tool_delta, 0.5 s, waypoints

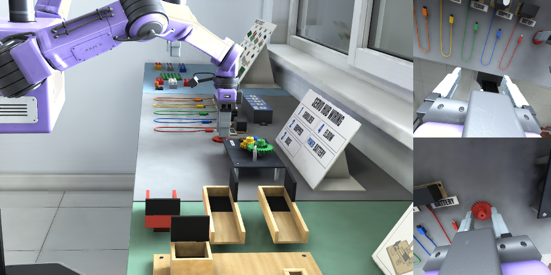R 62 390 1366, 0 100 0, 10 0 -100, 41. L -93 202 1577, 0 100 0, 16 0 -99, 94. Base. Camera 419, 1 29 96, 100 -4 0

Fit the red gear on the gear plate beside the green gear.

R500500502500500500460 L500500500 B500500500
